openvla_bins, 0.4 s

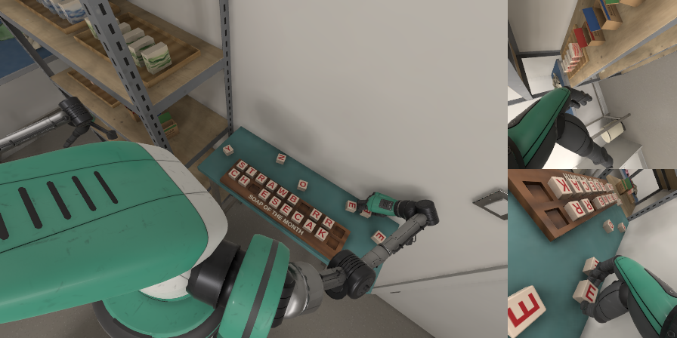R 452 166 922, 7 30 95, -90 -40 19, 31, tips 15 24 125, 24 70 126, 7 70 125, -10 40 61, -21 40 55. L -619 -120 808, -72 52 46, 2 68 -73, 96, tips 15 12 123, 21 -106 124, 4 -106 125, -13 -107 122, -28 -104 102. Base. Camera 879, 5 -52 -85

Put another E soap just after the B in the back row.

127 113 104 128 130 132 43 128 128 128 128 128 128 128 128 128 128 128 126 128 128 126 128 128 128 128 128 128 255 128 128 128 128 128 128 128 128 128 128 128 128 128 128 128 128 128 128
